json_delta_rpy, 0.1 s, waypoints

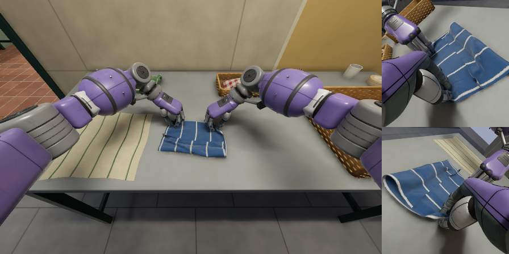R 567 -100 15, 0 1 -100, -18 98 1, 5, tips 15 39 125, 21 60 126, 4 59 126, -13 53 122. L 585 73 16, 0 -1 -100, 18 98 -1, 3, tips 15 -39 124, 21 -57 126, 4 -58 125, -13 -52 122. Base. Head 0 49. Camera 179 0 459, 66 0 -75, 0 -100 0

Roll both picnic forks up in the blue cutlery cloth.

{"right": {"position": {"x": 0.2, "y": -0.4, "z": -0.3}, "rotation": {"roll": 0.8, "pitch": 0.0, "yaw": 0.0}, "grip": 0.00, "thumb": {"thumb_x": 0.0, "thumb_y": 6.6, "thumb_z": 0.2}, "index": {"index_x": 0.0, "index_y": -9.1, "index_z": -0.5}, "middle": {"middle_x": 0.0, "middle_y": -9.1, "middle_z": -0.6}, "ring": {"ring_x": 0.0, "ring_y": -6.2, "ring_z": 0.0}}, "left": {"position": {"x": -0.1, "y": -0.6, "z": 1.4}, "rotation": {"roll": -0.4, "pitch": 0.0, "yaw": 0.0}, "grip": 0.00, "thumb": {"thumb_x": 0.0, "thumb_y": -7.1, "thumb_z": 0.3}, "index": {"index_x": 0.0, "index_y": 8.5, "index_z": -0.9}, "middle": {"middle_x": 0.0, "middle_y": 7.9, "middle_z": -0.1}, "ring": {"ring_x": 0.0, "ring_y": 4.9, "ring_z": -1.0}}, "base": {"forward": 0.1, "left": 0.0, "turn_left": 0.0}, "head": {"pan": 0.7, "tilt": -0.4}}
